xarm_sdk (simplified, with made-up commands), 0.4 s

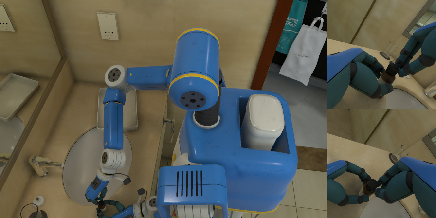R 427 106 91, 0 0 -100, 71 71 0, 0, tips 13 40 122, 19 60 128, 3 50 125. L 417 117 48, 89 -40 -21, -41 -91 0, 24, tips 17 -25 124, 21 -64 125, 4 -64 126. Base. Camera 106 561 1274, 8 -63 -78, -99 -12 0
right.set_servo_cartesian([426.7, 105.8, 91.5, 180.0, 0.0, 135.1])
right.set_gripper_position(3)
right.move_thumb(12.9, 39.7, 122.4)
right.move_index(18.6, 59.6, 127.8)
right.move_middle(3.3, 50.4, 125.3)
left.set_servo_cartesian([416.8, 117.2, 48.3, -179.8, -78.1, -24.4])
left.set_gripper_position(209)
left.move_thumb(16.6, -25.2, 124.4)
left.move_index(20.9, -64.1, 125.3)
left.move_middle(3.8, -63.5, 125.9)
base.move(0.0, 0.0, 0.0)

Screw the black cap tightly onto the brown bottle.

right.set_servo_cartesian([424.8, 106.5, 90.5, 180.1, -0.2, 135.2])
right.set_gripper_position(0)
right.move_thumb(27.1, 37.6, 125.9)
right.move_index(16.7, 53.4, 126.5)
right.move_middle(3.3, 50.3, 125.3)
left.set_servo_cartesian([419.0, 116.1, 48.0, -180.0, -78.0, -24.3])
left.set_gripper_position(77)
left.move_thumb(17.6, -56.3, 113.5)
left.move_index(19.7, -44.1, 118.5)
left.move_middle(4.1, -52.6, 121.6)
